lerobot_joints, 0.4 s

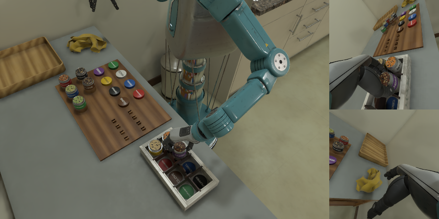R joints 16 21 -12 130 14 -100 23, 429 -228 209, 0 0 -100, 100 0 0, 96, tips 15 -12 123, 21 106 124, 4 106 125. L joints -45 24 52 106 81 -64 -60, 162 522 77, 1 1 -100, -96 27 0, 44, tips 15 -17 124, 21 -75 125, 4 -76 126. Torso joints 402. Base. Camera 266 938 841, -7 -61 -79, -99 12 0
{"right_j1.pos": 15.6, "right_j2.pos": 21.1, "right_j3.pos": -11.8, "right_j4.pos": 130.0, "right_j5.pos": 13.7, "right_j6.pos": -100.1, "right_j7.pos": 22.5, "right_grip.pos": 100, "right_thumb_x.pos": 15.0, "right_thumb_y.pos": -12.0, "right_thumb_z.pos": 123.1, "right_index_x.pos": 21.2, "right_index_y.pos": 105.6, "right_index_z.pos": 124.3, "right_middle_x.pos": 4.0, "right_middle_y.pos": 106.3, "right_middle_z.pos": 125.3, "left_j1.pos": -45.2, "left_j2.pos": 23.8, "left_j3.pos": 52.1, "left_j4.pos": 105.8, "left_j5.pos": 80.8, "left_j6.pos": -63.6, "left_j7.pos": -60.4, "left_grip.pos": 45, "left_thumb_x.pos": 15.2, "left_thumb_y.pos": -16.9, "left_thumb_z.pos": 124.4, "left_index_x.pos": 20.8, "left_index_y.pos": -75.3, "left_index_z.pos": 125.4, "left_middle_x.pos": 3.7, "left_middle_y.pos": -75.8, "left_middle_z.pos": 125.7, "t1.pos": 402.4, "forward.pos": 0.0, "left.pos": 0.0, "turn_left.pos": 0.0}

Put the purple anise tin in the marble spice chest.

{"right_j1.pos": 15.7, "right_j2.pos": 21.1, "right_j3.pos": -11.8, "right_j4.pos": 129.9, "right_j5.pos": 13.7, "right_j6.pos": -100.1, "right_j7.pos": 22.5, "right_grip.pos": 100, "right_thumb_x.pos": 15.0, "right_thumb_y.pos": -12.0, "right_thumb_z.pos": 123.1, "right_index_x.pos": 21.2, "right_index_y.pos": 105.6, "right_index_z.pos": 124.3, "right_middle_x.pos": 4.0, "right_middle_y.pos": 106.3, "right_middle_z.pos": 125.3, "left_j1.pos": -44.2, "left_j2.pos": 23.6, "left_j3.pos": 50.8, "left_j4.pos": 104.0, "left_j5.pos": 80.3, "left_j6.pos": -62.7, "left_j7.pos": -61.8, "left_grip.pos": 30, "left_thumb_x.pos": 15.2, "left_thumb_y.pos": -26.8, "left_thumb_z.pos": 123.4, "left_index_x.pos": 20.8, "left_index_y.pos": -69.2, "left_index_z.pos": 124.4, "left_middle_x.pos": 3.8, "left_middle_y.pos": -71.6, "left_middle_z.pos": 124.6, "t1.pos": 402.4, "forward.pos": -0.2, "left.pos": 0.1, "turn_left.pos": 0.0}
